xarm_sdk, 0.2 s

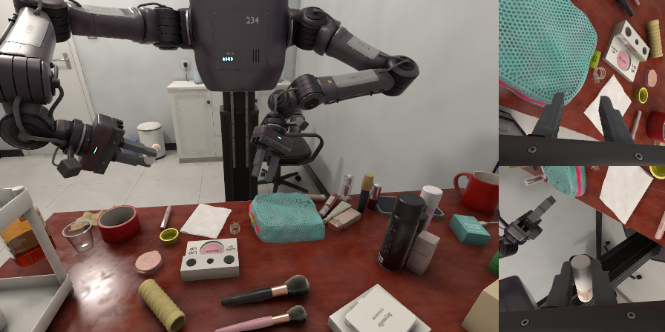R 430 -235 194, -43 74 -52, 0 -57 -82, 20. L 381 36 106, 55 -33 -77, 31 -77 55, 40. Base. Camera 960 -52 428, -89 8 -45, 9 100 -1
right.set_servo_cartesian([430.1, -235.3, 194.1, -122.4, 14.2, 21.0])
right.set_gripper_position(151)
left.set_servo_cartesian([380.6, 36.2, 106.4, 144.3, -19.0, 35.1])
left.set_gripper_position(309)
base.move(0.0, 0.0, 0.0)

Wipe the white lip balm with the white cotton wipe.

right.set_servo_cartesian([430.5, -235.4, 194.0, -122.3, 14.2, 21.1])
right.set_gripper_position(1)
left.set_servo_cartesian([386.2, 17.9, 100.3, 154.0, -23.3, 20.6])
base.move(-0.1, 0.0, 0.0)
